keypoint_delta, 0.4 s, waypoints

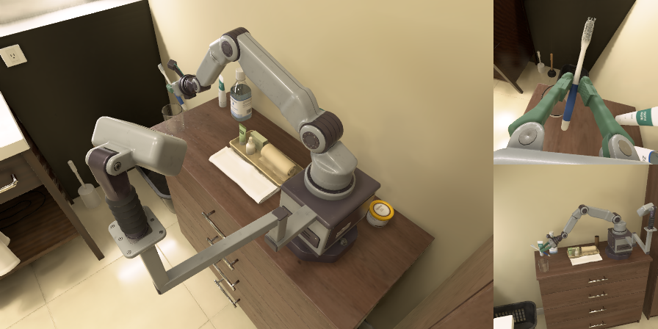R -270 647 1006, -59 47 66, 74 -1 67, 11. Camera 832, 0 73 69, 100 0 0

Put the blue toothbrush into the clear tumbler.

R478529496488430524482431518
